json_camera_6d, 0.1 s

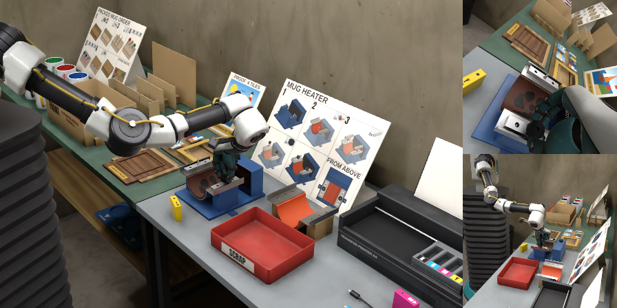R -16 62 1643, 1 87 48, -53 -41 75, 19, tips 16 30 124, 24 65 125, 6 64 124, -10 43 56, -22 41 51. Base. Camera 952, 0 -88 -48
{"arm": {"position": [-0.016, 0.062, 1.643], "rotation": [-0.851, 0.259, -0.457, -0.525, -0.409, 0.746], "gripper": 0.019, "thumb": [0.016, 0.030, 0.124], "index": [0.024, 0.065, 0.125], "middle": [0.006, 0.064, 0.124], "ring": [-0.010, 0.043, 0.056], "little": [-0.022, 0.041, 0.051]}, "base": [0.000, 0.000, 0.000]}

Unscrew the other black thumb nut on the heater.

{"arm": {"position": [-0.017, 0.063, 1.646], "rotation": [-0.714, 0.334, -0.616, -0.700, -0.340, 0.628], "gripper": 0.005, "thumb": [0.015, 0.036, 0.123], "index": [0.023, 0.063, 0.125], "middle": [0.006, 0.063, 0.124], "ring": [-0.011, 0.042, 0.056], "little": [-0.021, 0.041, 0.052]}, "base": [0.000, 0.000, 0.000]}
